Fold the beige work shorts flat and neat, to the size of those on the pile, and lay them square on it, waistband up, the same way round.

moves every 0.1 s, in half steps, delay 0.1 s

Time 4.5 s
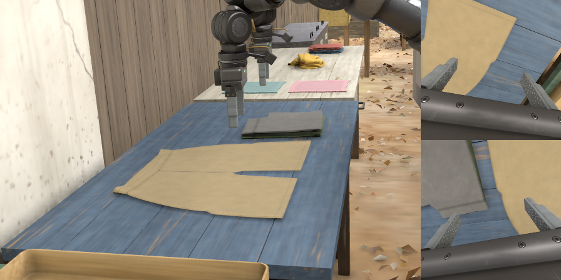C516 R536592739500600500482500402110e594510757 L506587597500600500481500402110e555509560

hold
B500500496
B500500485
B500500469
R502500504 L501498506 B500500454
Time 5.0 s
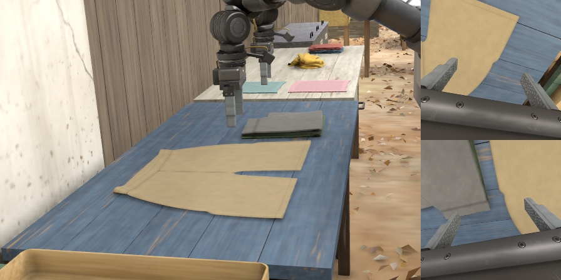C516 R539592742500600500479500402110e596510758 L504587601500600500479500402110e554509562

R503502507 B500500442
L501498506 B500500435
R503500502 L501500503 B500500429
B500500427
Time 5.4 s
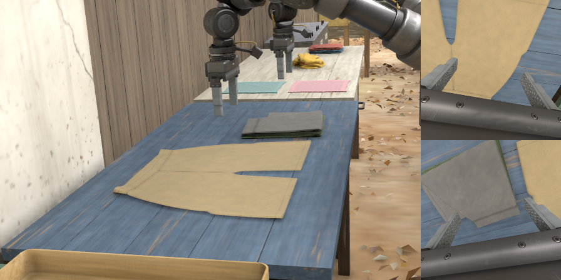C516 R559593763500600500462500407110e616510768 L500587630500600500462500408110e543509581

B500500430
B500500435
B500500444
B500500455
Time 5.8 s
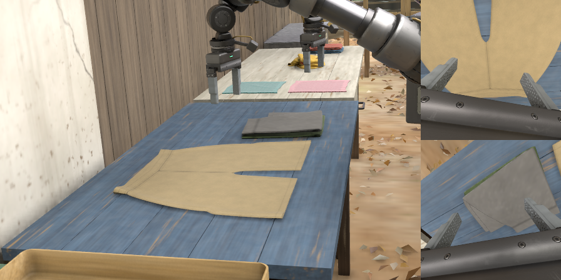C516 R587592782500600500444500417110e645510775 L502587664500600500444500417110e534509608

R498498496 L498500496 B500500468
B500500483
R495500497 L499500494
hold
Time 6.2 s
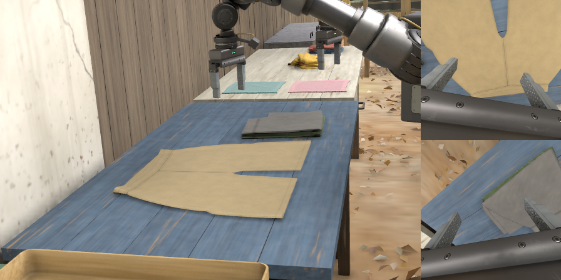C516 R599592788500600500437500422110e659510776 L505587677500600500437500422110e531509621

hold
hold
hold
B500500498
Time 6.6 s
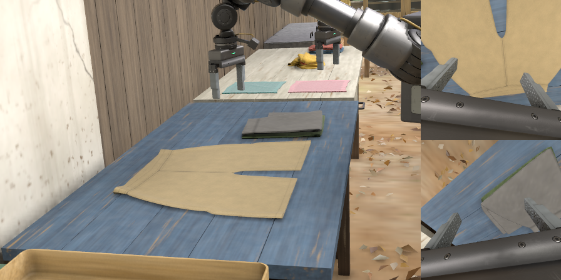C516 R598592788500600500438500422110e658510776 L504587676500600500437500422110e531509620

B500500488
B500500472
R503500502 B500500454
L505498508 B500500442
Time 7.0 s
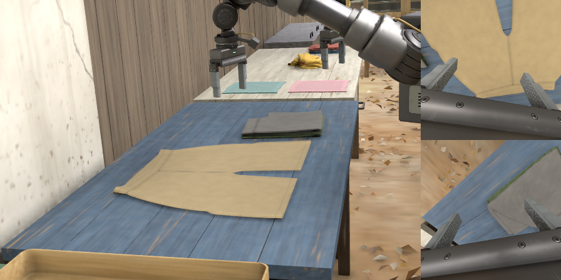C516 R606592790500600500434500425110e663510776 L506587684500600500433500425110e531509625

R507502504 B500500437
B500500440
R499498497 B500500449
B500500464
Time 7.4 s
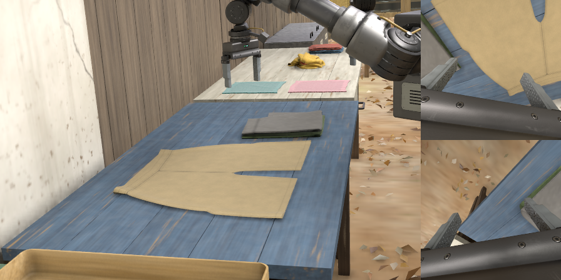C516 R635593799500600500421500439110e688510774 L518587713500600500421500439110e531509649

R497498498 L498500496 B500500484
B505500496
R494498498 L496500495 B515500501
B527500501
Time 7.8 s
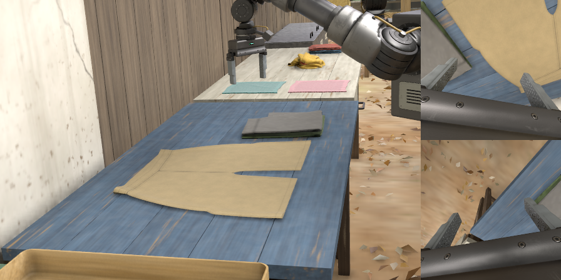C516 R642592801500600500418500442110e696510773 L521587720500600500418500442110e531509659

B538500501
B549500500
B556500500
R497502501 B561500500
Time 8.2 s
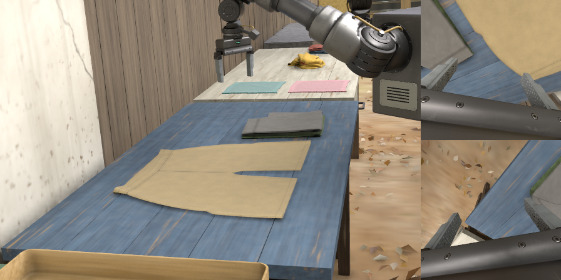C516 R631592816500600500418500442110e687510785 L510587734500600500418500442110e522509671

B563500500
B565500500
B564500500
B558500500
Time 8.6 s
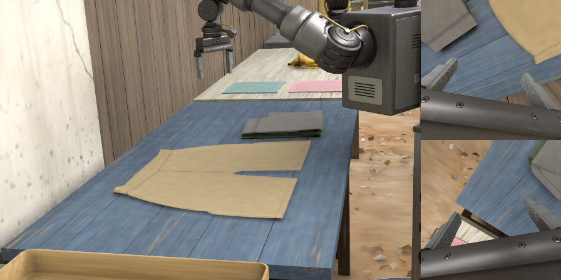C516 R615592838500600500418500442110e671510807 L494587757500600500418500442110e506509693

B551500500
B543500500
B533500500
B521500500
